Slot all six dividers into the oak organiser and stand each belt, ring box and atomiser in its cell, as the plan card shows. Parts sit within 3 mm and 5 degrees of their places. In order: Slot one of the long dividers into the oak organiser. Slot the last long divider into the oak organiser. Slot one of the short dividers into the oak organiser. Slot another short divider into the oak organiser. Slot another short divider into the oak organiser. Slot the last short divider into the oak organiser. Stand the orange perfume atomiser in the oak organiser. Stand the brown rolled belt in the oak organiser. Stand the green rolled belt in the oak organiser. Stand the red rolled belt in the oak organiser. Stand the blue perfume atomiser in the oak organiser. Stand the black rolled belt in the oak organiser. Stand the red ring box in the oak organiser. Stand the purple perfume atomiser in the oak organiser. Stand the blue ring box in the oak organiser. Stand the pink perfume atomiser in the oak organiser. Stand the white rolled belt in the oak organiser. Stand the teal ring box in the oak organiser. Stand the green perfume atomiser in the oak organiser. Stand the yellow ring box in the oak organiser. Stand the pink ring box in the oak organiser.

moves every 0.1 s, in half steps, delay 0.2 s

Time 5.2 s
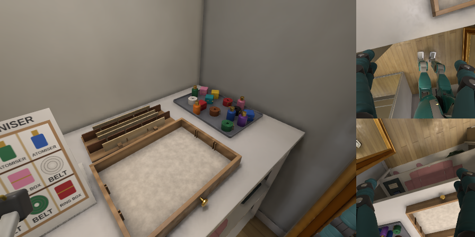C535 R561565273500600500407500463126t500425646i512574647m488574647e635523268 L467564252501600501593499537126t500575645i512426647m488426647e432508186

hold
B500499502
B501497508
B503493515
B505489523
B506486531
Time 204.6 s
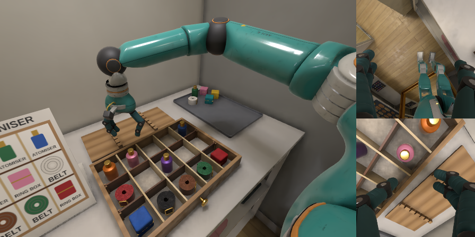C535 R454585355493600501401493511059t500461645i512537647m488537646e530517378 L456563211499600501508499600126t500575645i512426647m488426647e501507150

R585476564500504507500
R585478567501504506500
R580482571501506506500
R575486575501506503500
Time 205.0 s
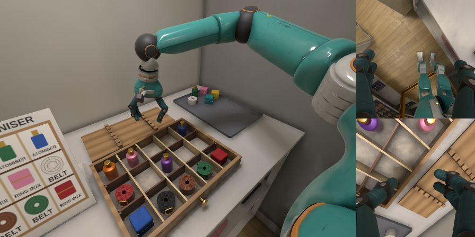C535 R472580369487599502402487515059t500461645i512538647m488538646e552512387 L456563211499600501508499600126t500575645i512426647m488426647e501507150

R572492580501506503500
R566496585499506502500
R558502590500506500500
R551508592501506498500
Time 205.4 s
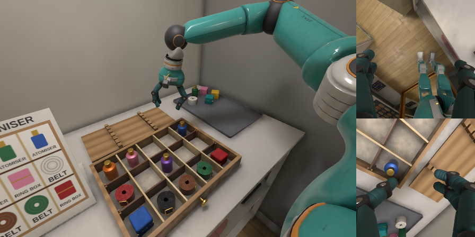C535 R489576386484599503403483519059t500461645i512538647m488538646e573506389 L456563211499600501508499600126t500575645i512426647m488426647e501507150

R546514596499506497500
R541518600499506497500
R536520601499506494500
R531522601499506494500
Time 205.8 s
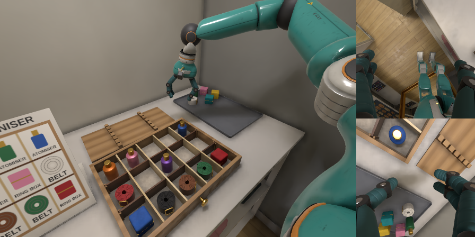C535 R500578405484599503404484523059t500461645i512538647m488538646e581504388 L456563211499600501508499600126t500575645i512426647m488426647e501507150

R528526601499506494500
R528526601499506494500
R528524601499506494500
R530524599502506494500
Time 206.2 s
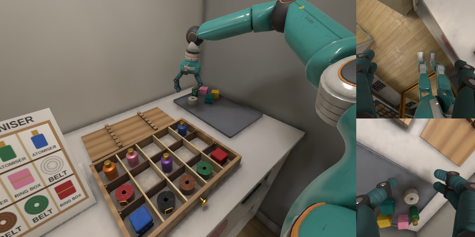C535 R507583427488599502405488528059t500461645i512538647m488538646e577507389 L456563211499600501508499600126t500575645i512426647m488426647e501507150

R531522591501506496500e443536505
R532522577
R520524552503504499500
R513528528
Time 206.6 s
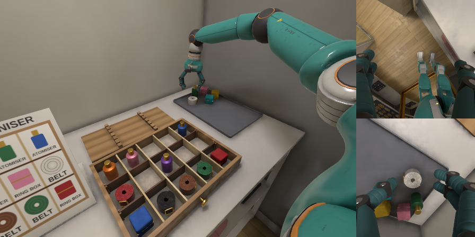C535 R513589448492600501406492532060t500461645i512538647m488538646e565515391 L456563211499600501508499600126t500575645i512426647m488426647e500507150

R505520511
R502508504
hold
R500500500
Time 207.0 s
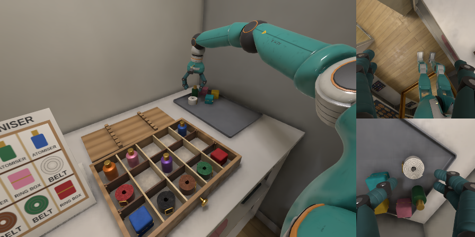C535 R516594455492600501406492533060t500461645i512538647m488538646e559521391 L456562211499600501508499600126t500575645i512426647m488426647e500507150

R500502500
R498518499
R498536499498500499500
R498548499
R498552499
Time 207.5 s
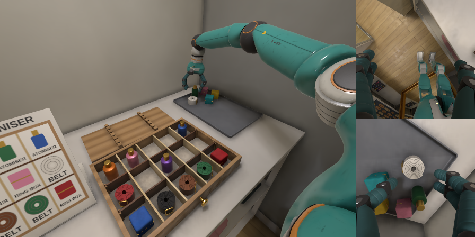C535 R516594455492600502406492534060t500461645i512538647m488538646e559522391 L456563211499600501508499600126t500575645i512426647m488426647e500507150

R500548500
R500540500
R500524500
hold
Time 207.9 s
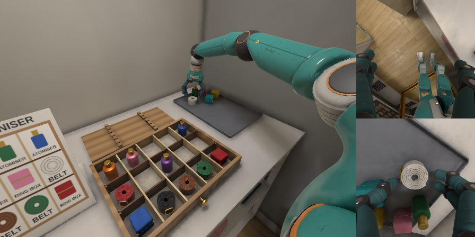C535 R516605454493600501406493534060t500461645i512538647m488538646e556528391 L456563211499600501508499600126t500575645i512426647m488426647e500507150

hold
Rt500504500i500496500m500496500
Rt500505500i500495500m500495500
Rt500505500i500495500m500495500
Rt500505500i500495500m500495500
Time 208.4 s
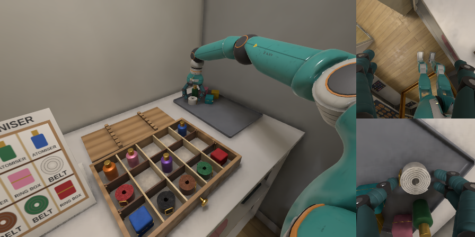C535 R516609455492600501406492534058t500462645i512537647m488537647e556530391 L456563211499600501508499600126t500575645i512426647m488426647e500507150

Rt500501500i500495500m500495500
Rt500502500i500499500m500499500
Rt500506499i500497499m500497499
Rt500510498i500495499m500495499
Rt500510498i500494499m500494499
Rt500510498i500493499m500493499
Rm500492499
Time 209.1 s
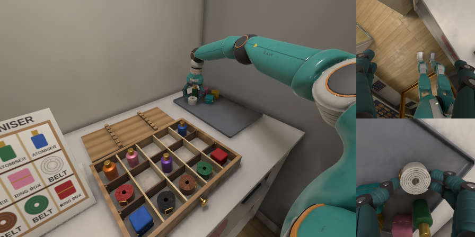C535 R516609455492600501406492534049t500466646i512533647m488533646e556530391 L456563211499600501508499600126t500575645i512426647m488426647e500507150

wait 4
R500496500
hold
hold
hold
R501474496
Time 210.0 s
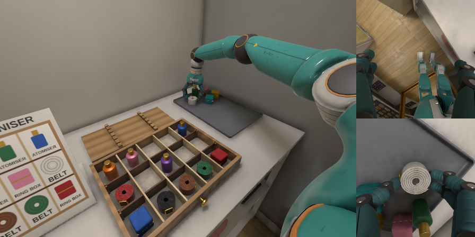C535 R516608455492600501406492534049t500467645i512532647m488533647e556530391 L456563211499600501508499600126t500575645i512426647m488426647e500507150

R499450490
R500434471498500499500t500508499i500493499m500493499
R499434448498500496500
R499450422497502493500
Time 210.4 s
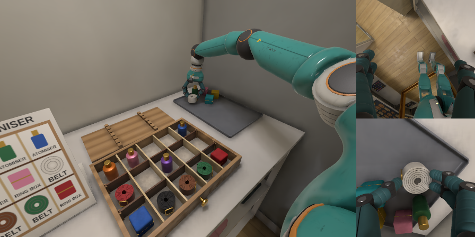C535 R516603454492600501406492534044t500470645i512530646m488531646e559525391 L456563211499600501508499600126t500575645i512426647m488426647e500507150

R498474402497502491500t500508498
R498490392495500489500
R498498392495500489500
R496500391494500491500
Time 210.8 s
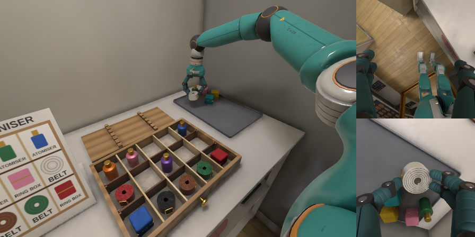C535 R516592439497600501406497534043t500470645i512530647m488531647e571511390 L456563211499600501508499600126t500575645i512426647m488426647e500507150

R496500391
R499500391497500498500
R500500392e529490496
R500500389501500503500
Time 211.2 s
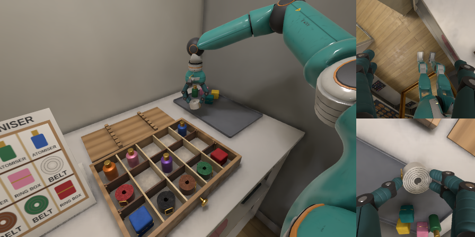C535 R516592418503600499406503534043t500470645i512530647m488531647e579506389 L456563211499600501508499600126t500575645i512426647m488426647e500507150

R497498390502502508500
R503504389502502508500
R500500392503500509500
R500498396503500509500
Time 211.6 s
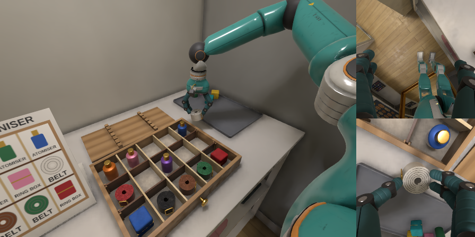C535 R516592392501600500406501535043t500470645i512530647m488531647e585504388 L456563211499600501508499600126t500575645i512426647m488426647e501507150

R499500408502500508500
R500506432
R501510460499500502500
R501508481499500502500
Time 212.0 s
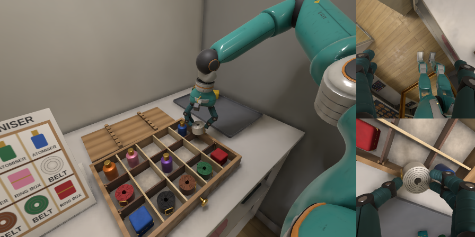C535 R516592370494600503406493535043t500470645i512530647m488531647e586503387 L456563211499600501508499600126t500575645i512426647m488426647e501507150

hold
hold
hold
R502518501
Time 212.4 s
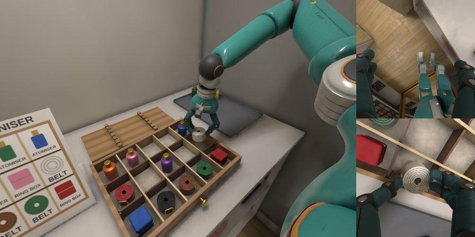C535 R516593365493600503407492535043t500470645i512530647m488531647e585503387 L456563211499600501508499600126t500575645i512426647m488426647e501507150

R504540501
R504552501
R502552501
R500540500
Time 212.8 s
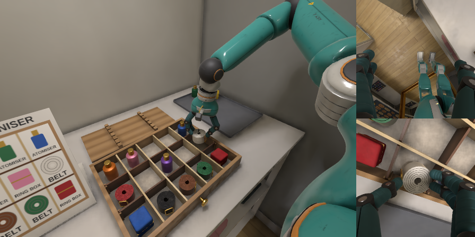C535 R517597365493600503407492535043t500470645i512530647m488531647e583504388 L456563211499600501508499600126t500575645i512426647m488426647e501507150

R498526499
R500512500t500504499i500496499m500495499
R503504499t500499500i500501500m500501500
R503502499t500495500i500505500m500504500
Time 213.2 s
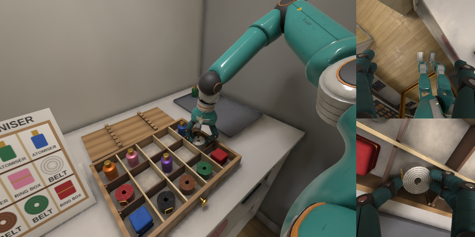C535 R516606365492600503407492535043t500470645i512530646m488530646e579507389 L456563211499600501508499600126t500575645i512426647m488426647e501507150

R503500499t500494500i500505500m500505500
R503496499i500505500m500505500
R503490499m500503500
Ri500501500m500501500
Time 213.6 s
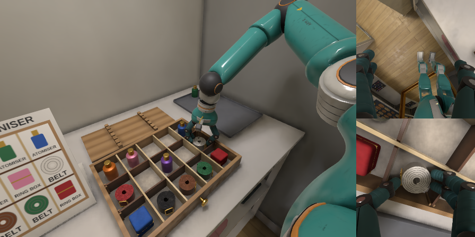C535 R517606365492600503407492535051t500466645i512533646m488533646e579507389 L456563211499600501508499600126t500575645i512426647m488426647e501507150

hold
hold
R501476503
R502454511
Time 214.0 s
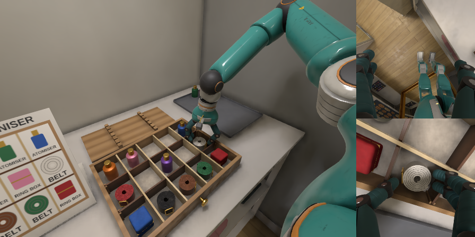C535 R517605365493600503407492535055t500463645i512535646m488536646e580506389 L456563211499600501508499600126t500575645i512426647m488426647e501507150

R509446533
R516454554e553484485
R521472579500498500500e551490486
R525488596498496499500
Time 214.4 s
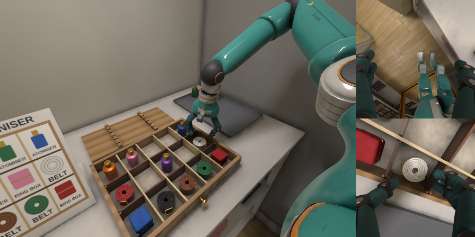C535 R518597368493600503407492535055t500463645i512535646m488536646e586503387 L456563211499600501508499600126t500575645i512426647m488426647e501507150

R526496604499498497500
R528500605499498497500
R528500605
R526500604501496498500
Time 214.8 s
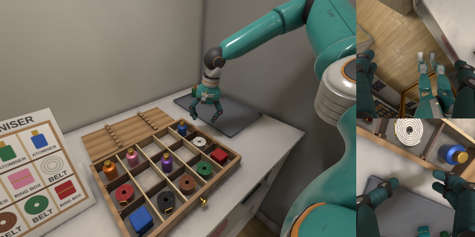C535 R523593387494600502406493533055t500463645i512535646m488536646e594501384 L456562211499600501508499600126t500575645i512426647m488426647e501507150

R526500604
R528502605501498496500
R527500603
R528500605501498498500
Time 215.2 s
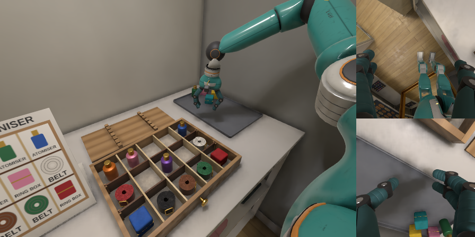C535 R529593410495600501405495531055t500463645i512535646m488536646e595501384 L456563211499600501508499600126t500575645i512426647m488426647e501507150

R528500605501496498500
R528500605501496498500
R526500602501498498500
R526500597501498498500
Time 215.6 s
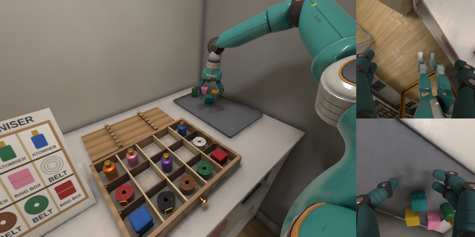C535 R535593432496600500405496530055t500463645i512535646m488536646e588504387 L456563211499600501508499600126t500575645i512426647m488426647e501507150

R520500578501498498500
R514500555
R507500529
hold
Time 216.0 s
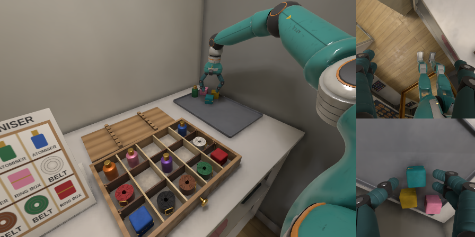C535 R539593450497600499404497528055t500463645i512535646m488536646e576511390 L456563211499600501508499600126t500575645i512426647m488426647e501507150

R502498501501500498500
hold
hold
hold
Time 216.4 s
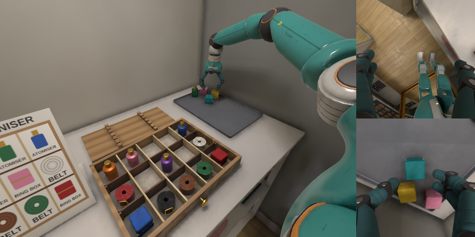C535 R540594455497600500404498528055t500463645i512535646m488536646e573513391 L456563211499600501508499600126t500575645i512426647m488426647e501507150

hold
R499516502
R498534503
R499546502
R500548500
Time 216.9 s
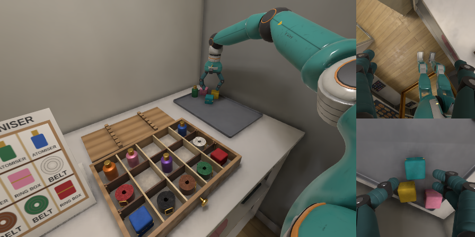C535 R540595456497600500404498528055t500463645i512535646m488536646e572514391 L456563211499600501508499600126t500575645i512426647m488426647e501507150

R500544500
R500534500
R499518502
R500506500
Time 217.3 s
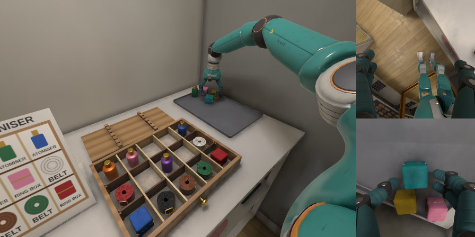C535 R540603456498600500404498528055t500463645i512535646m488536646e569518392 L456563211499600501508499600126t500575645i512426647m488426647e501507150

hold
R500500500t500504500i500496500m500496500
Rt500505500i500495500m500495500
hold
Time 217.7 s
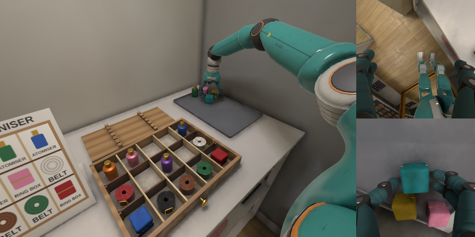C535 R540607456498600500404498528055t500463645i512535646m488536646e568520392 L456563211499600501508499600126t500575645i512426647m488426647e501507150

Rt500505500i500495500m500495500
Rt500505500i500495500m500495500
Rm500495500
Rt500502500i500499500m500499500
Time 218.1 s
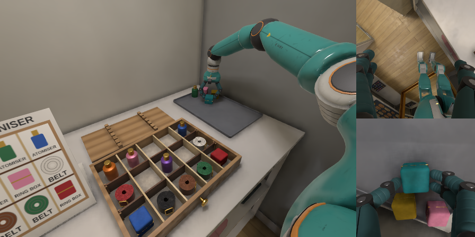C535 R540607456498600500404498528044t500469645i512530646m488530646e568520392 L456563211499600501508499600126t500575645i512426647m488426647e501507150

Rt500506498i500496499m500496499
Rt500511497i500493498m500493498
Rt500511497i500492498m500492498
Rt500511497i500491498m500491498
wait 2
R500478500
R498452496
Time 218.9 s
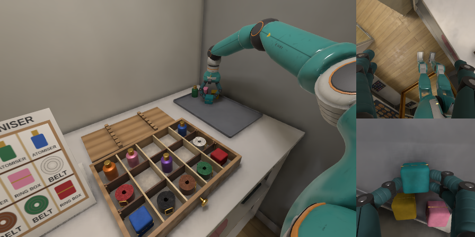C535 R540607456498600500404498528041t500470645i512529646m488529646e568520392 L456563211499600501508499600126t500575645i512426647m488426647e501507150

R492426483501502503500
R485416468499504502500
R474420449500508500500
R462438431500510500500
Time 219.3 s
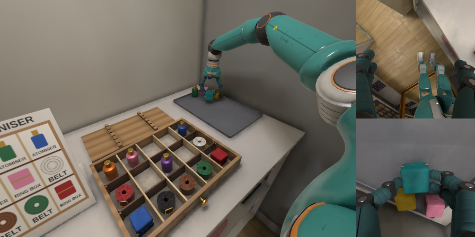C535 R539598454497600500404497529041t500471645i512529646m488529646e573514391 L456563211499600501508499600126t500575645i512426647m488426647e501507150

R453462416500510500500
R452482410498510499500e534488492
R449494408498512499500
R447498407497514501500
